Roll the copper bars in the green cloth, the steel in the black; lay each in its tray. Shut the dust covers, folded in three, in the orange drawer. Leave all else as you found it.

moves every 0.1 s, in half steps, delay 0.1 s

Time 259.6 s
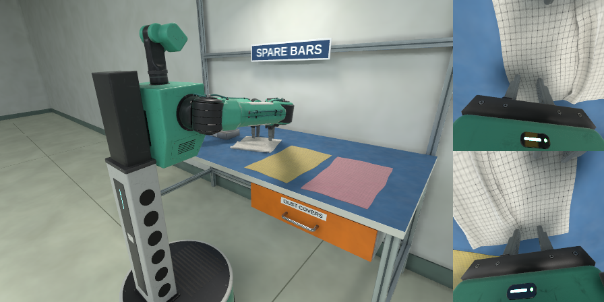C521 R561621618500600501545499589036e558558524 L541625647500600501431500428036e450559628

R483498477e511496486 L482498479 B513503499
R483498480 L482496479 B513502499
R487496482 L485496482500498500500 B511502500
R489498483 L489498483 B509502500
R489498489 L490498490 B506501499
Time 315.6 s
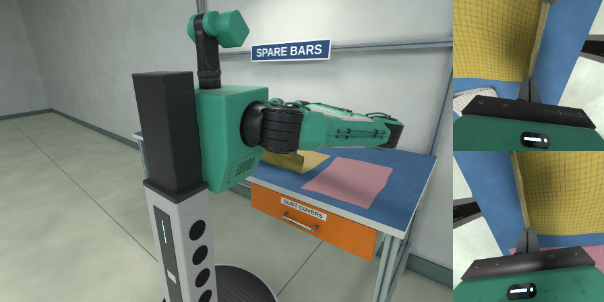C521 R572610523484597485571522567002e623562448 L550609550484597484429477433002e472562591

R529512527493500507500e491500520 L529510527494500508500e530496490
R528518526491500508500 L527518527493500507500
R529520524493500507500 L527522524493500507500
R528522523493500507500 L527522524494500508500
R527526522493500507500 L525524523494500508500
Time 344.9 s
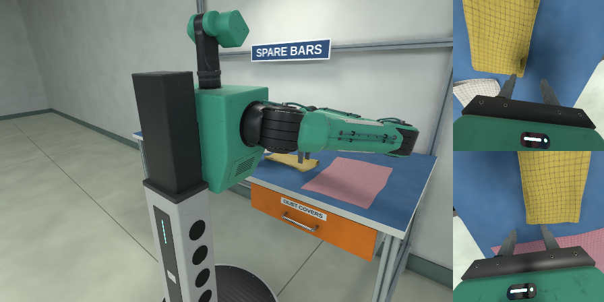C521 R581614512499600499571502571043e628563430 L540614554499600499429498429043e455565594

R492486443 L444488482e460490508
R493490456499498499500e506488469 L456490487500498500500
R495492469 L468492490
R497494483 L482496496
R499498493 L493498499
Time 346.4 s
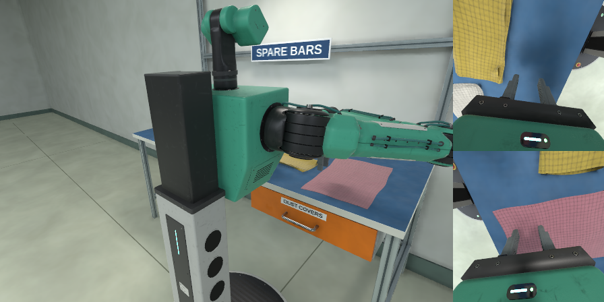C521 R598612483500600499569501572042e647560404 L545612533500600499431499428042e465563578

B500438500
B500438500
B499440499
B499445499
B499453500
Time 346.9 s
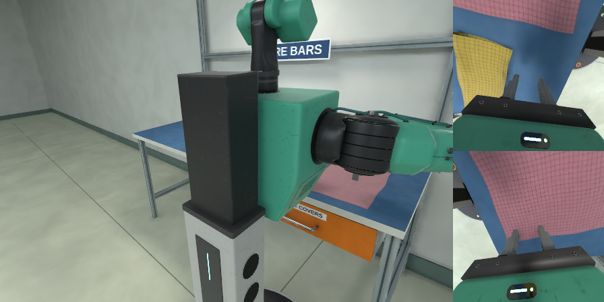C521 R622612459499600499569501572042e671560381 L569612509499600499431499428042e489563555

B499463500
B500474500
B500486500
hold
hold
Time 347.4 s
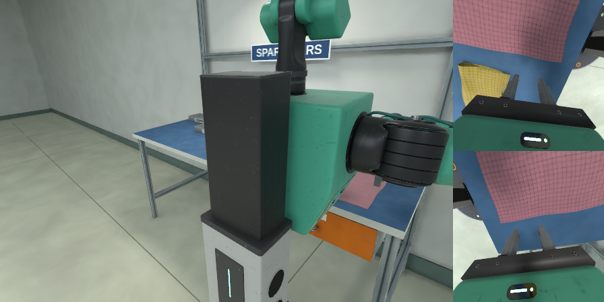C521 R630612451499600499569501572042e680560372 L578612501499600499431499428042e497563547

hold
hold
hold
R490502498 L503502486
R477506500 L506508472
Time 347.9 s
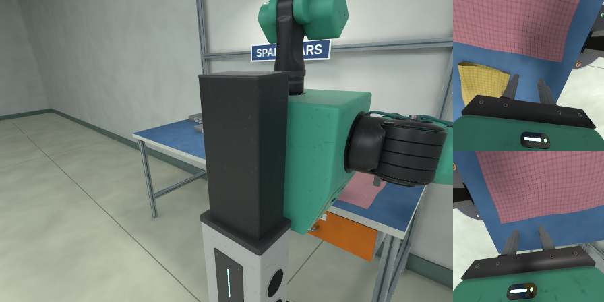C521 R629612451500600499569501572042e679561372 L578612500500600499431499428042e498564547

R469512500500498500500 L509512460500498500500
R465514498 L512512452
R459516498501498499500 L515514446501498499500
R456516498 L516516445
R458516500500498500500 L516516442500498500500
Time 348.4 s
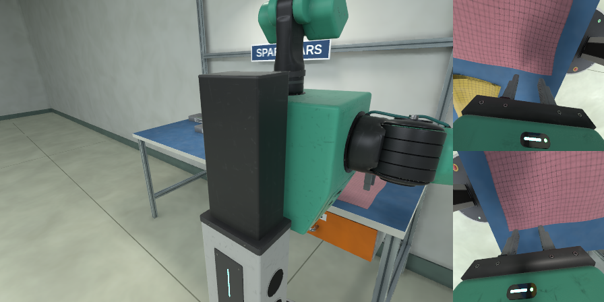C521 R619616451500600500568500573042e678564378 L582616487500600500432500427042e509568544

R458518500 L516516442500498500500
R460522500500498500500 L513520451500498500500
R467526498 L510524459
R479530498 L505526476
R493528499 L500526492
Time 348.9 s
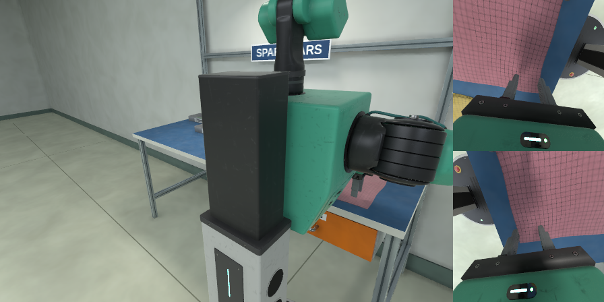C521 R610623450500600500567500574042e675570384 L586623475500600500433500426042e520574540

R499516499 L499516499
hold
hold
hold
R497504500 L497504500
R497510500 L499510501501498499500
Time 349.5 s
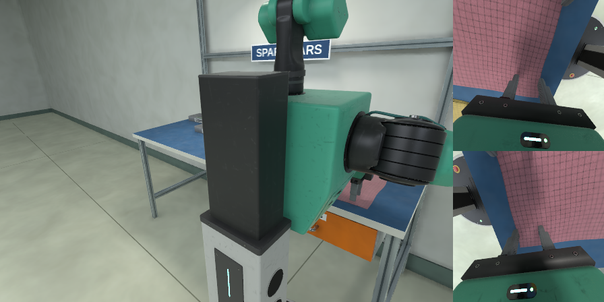C521 R610626450500600500567500574042e675571384 L585625475500600500433500426042e519575539

R497512500 L499512501
R497512500503498500500 L497510500
L499506499
R499500499500500500500
R499498499
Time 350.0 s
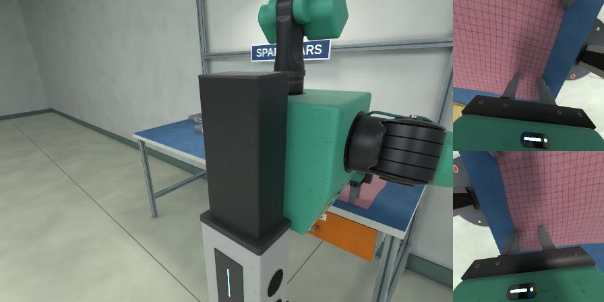C521 R610628451500600500567500575042e675573383 L585628476500600500434500425042e519577539

hold
R499500499
R499502499 L499502499
R499504499 L499504499
R499506499 L497506500
R499508499 L497508500
hold
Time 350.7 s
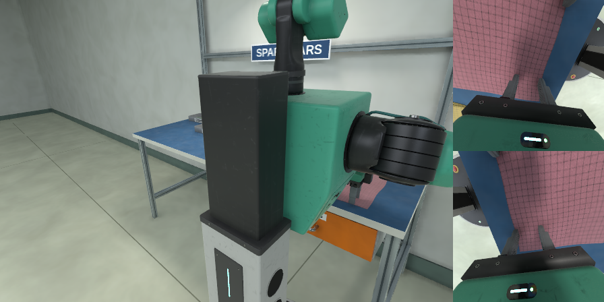C521 R610629451500600500567500575042e675573383 L585628476501600500434501425042e518577539

R499506499
hold
L499506499
R500506500 L500506500
R500506500500500500496 L499506501500500500496
R501506501 L500506503
R501506501501500499495 L500506503500500500496
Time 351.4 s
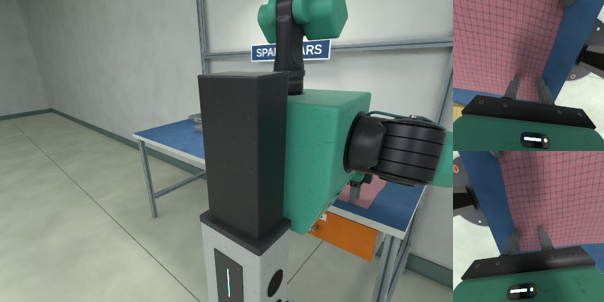C521 R610629451500600500567500575038e675573383 L586628476501600500433500425038e518577539

R501506501 L500506503
R501506501500500500495 L500506503501500501495
R503506503 L501506504
R503506503500500500496 L503506503500500500496
hold
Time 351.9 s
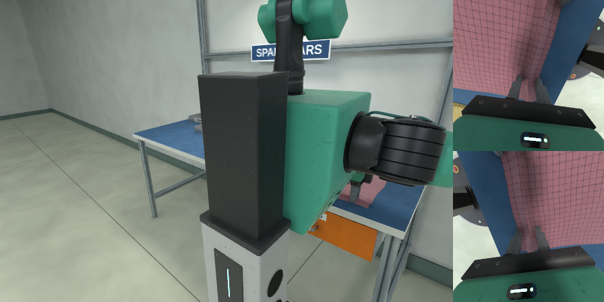C521 R611629451499600500566500575025e675573384 L586628476500600500433500426025e519577539

R501506501501500499496 L500506503500500500496
R501506501
R501506501500500500495 L500508503500500500496
R503506503 L500506503
L500506503
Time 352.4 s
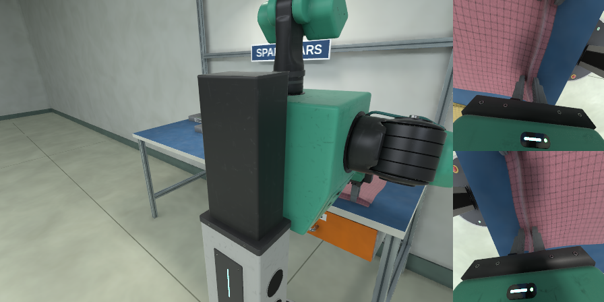C521 R611629452499600500566500575017e675573384 L586628477500600500433500426017e518577539

R501506501
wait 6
R500508500 L499508501
hold
R500506500 L499506501
hold
hold
hold
R500508500
hold
R500506500 L499508501
hold
hold
L499506501
R500508500
hold
R500506500
hold
hold
L500508500
hold
R500508500 L499506501
hold
hold
R500506500
hold
hold
hold
hold
R500508500
L499508501
hold
R500506500
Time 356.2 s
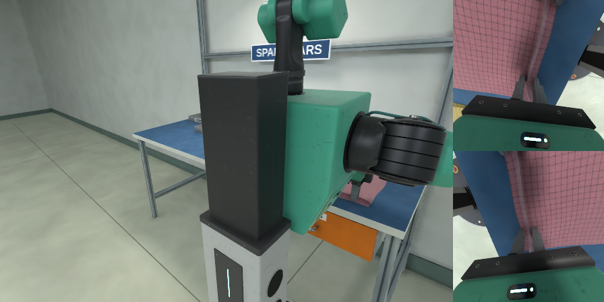C521 R611629452499600500566500575017e675573384 L587628477500600500433500426017e518577539

L499506501
hold
R500508500
hold
R500506500
hold
L497508500
hold
R500508500 L499506501
R500508500501500499496 L499506501501500501495
hold
R501506501500500500496 L500508500500498500497
L501508501
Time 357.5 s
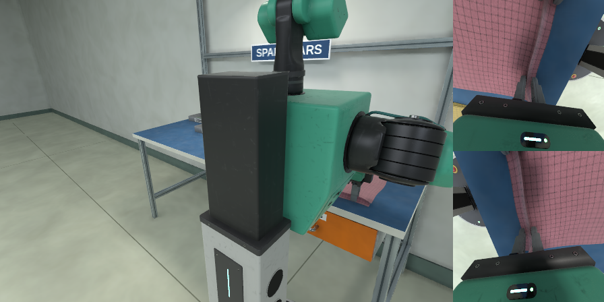C521 R611629452500600500566500575008e675573384 L587628477500600500434500425009e519577539

R501506501500500500497 L500506503500500500497
R501508501 L500506503
R501508501
R501506501 L500508503
hold
hold
